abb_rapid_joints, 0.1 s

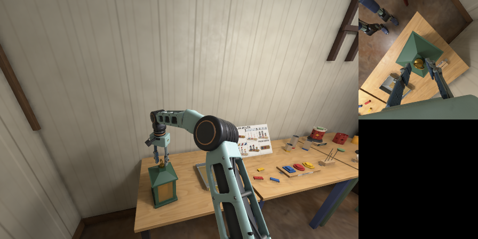R joints -4 44 36 68 -25 76 -121, 580 240 290, 0 0 -100, 35 94 0, 48. Torso joints 429. Base. Camera 13 135 784, 93 0 -37, 0 -100 0
MoveAbsJ [-3.7,43.9,36.3,67.6,-24.9,76.0,-121.3], vmax, fine, tool0;
g_MoveTo 47.9;
Set_torso [429.3];
Set_base [0.0,0.0,0.0];

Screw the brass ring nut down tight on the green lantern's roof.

MoveAbsJ [-1.7,44.9,40.3,67.6,-28.0,76.8,-140.3], vmax, fine, tool0;
Set_base [0.1,0.0,0.0];
